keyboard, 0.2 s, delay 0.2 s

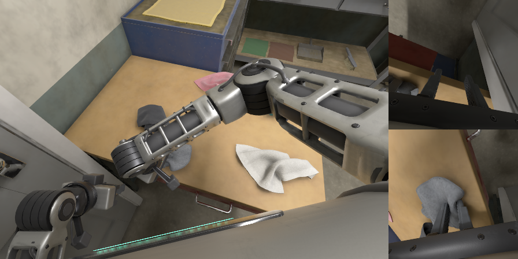R -85 514 215, 21 90 37, -44 43 -79, 18. L -236 505 128, 4 91 41, -100 0 9, 46. Base. Head -12 57. Camera 1338, 0 84 54, 100 0 0

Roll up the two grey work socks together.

R> f1 x4
